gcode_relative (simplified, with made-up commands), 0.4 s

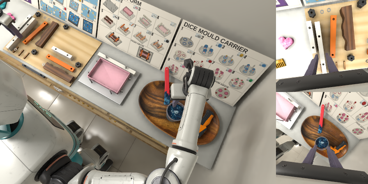R 515 -363 212, 0 0 -100, 63 -78 0, 45. L 311 597 49, 0 0 -100, 18 -98 0, 32. Base. Camera 238 -361 962, 25 21 -94, 64 -77 0

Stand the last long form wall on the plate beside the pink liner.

T2 G91 G1 X0.0 Y0.0 Z0.0 A0.0 B0.0 C0.0 S0.4
